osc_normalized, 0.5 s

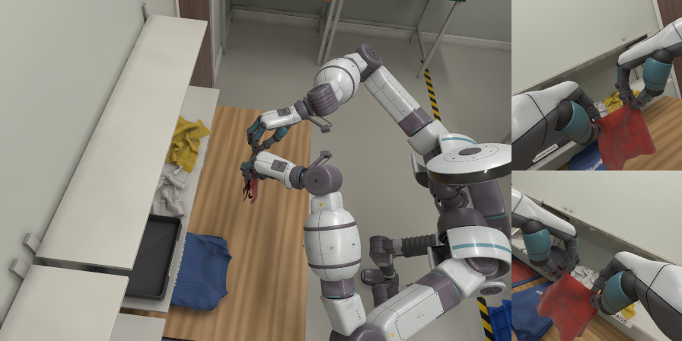R 796 -51 1229, 38 25 -89, 88 19 43, 0, tips 23 50 152, 30 70 154, 6 70 155. L 797 58 1228, 38 -25 -89, -89 18 -43, 0, tips 20 -53 151, 29 -72 154, 6 -70 153. Base. Camera 792 744 2194, 0 -59 -81, -99 -10 7

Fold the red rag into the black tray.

[0.000, 0.000, 0.000, 0.000, 0.000, 0.000, 1.00, 0.000, 0.000, 0.000, 0.000, 0.000, 0.000, 0.000, 0.000, 0.000, 0.000, 0.000, 0.000, 0.000, 0.000, 0.000, 1.00, 0.000, 0.000, 0.000, 0.000, 0.000, 0.000, 0.000, 0.000, 0.000, 0.186, 0.542, 0.002]
